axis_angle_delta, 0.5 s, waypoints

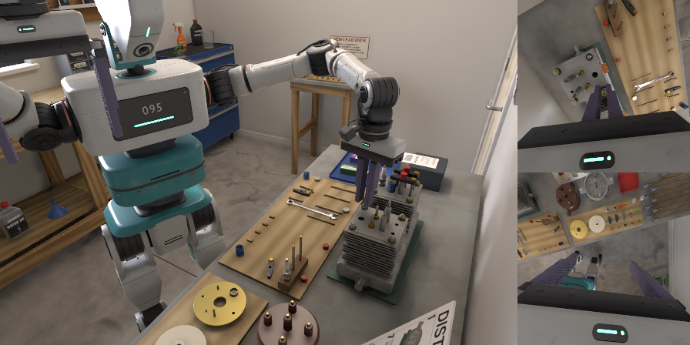R 420 -200 461, 0 0 -100, 0 -100 0, 128. L 520 360 180, 0 0 -100, -99 -16 0, 13. Base. Camera 953 -205 652, -73 46 -50, 55 83 -5

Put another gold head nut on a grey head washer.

right position: 0.0 0.0 0.0
left position: 0.1 -0.1 -0.8; gripper: 0.0
base: 0.0 0.0 0.0
